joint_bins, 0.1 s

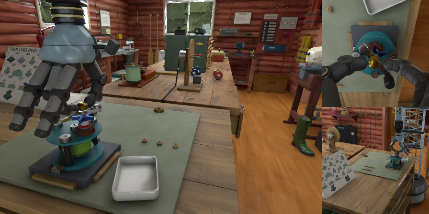R joints 6 70 12 80 -22 32 -66, 817 23 1063, 0 0 -100, 12 99 0, 27, tips 0 -26 158, 30 124 158, 0 24 160, -30 123 159. Torso joints 936. Camera 551 377 1223, 21 -91 -35, -97 -23 1

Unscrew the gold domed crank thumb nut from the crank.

123 128 120 127 143 127 160 44 128 128 128 128 128 128 128 128 128 128 128 128 128
